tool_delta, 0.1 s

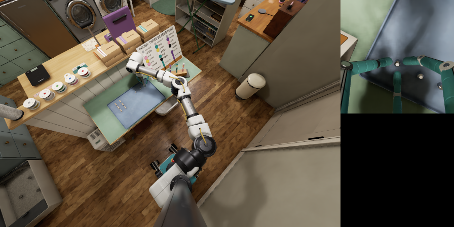R -238 923 646, 0 100 0, -74 0 -67, 22, tips 0 -17 199, 16 9 199, -15 9 199. Base. Camera 951, 0 93 36, 100 0 0

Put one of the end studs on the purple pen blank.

R500500511500500500496t500501500i499499500m501499500
